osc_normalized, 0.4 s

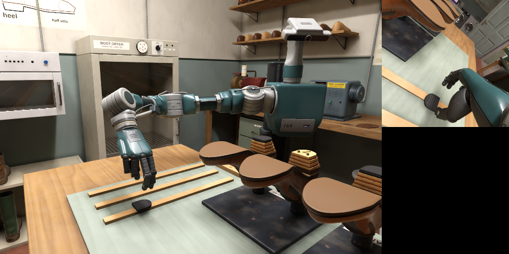R 496 -541 917, 1 1 -100, 81 59 2, 53, tips 15 13 125, 24 80 126, 6 81 125, -10 40 66, -22 39 60. Base. Camera 1098 -396 1208, -97 -2 -23, -3 100 1

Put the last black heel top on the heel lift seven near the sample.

[0.023, -0.032, -0.230, 0.000, 0.000, 0.000, -0.11, 0.000, 0.000, 0.000, 0.000, 0.000, 0.000, 0.000, 0.000, 0.000, 0.000, 0.000, 0.000, 0.000, 0.000, 0.000, 0.000, 0.000, 0.000]
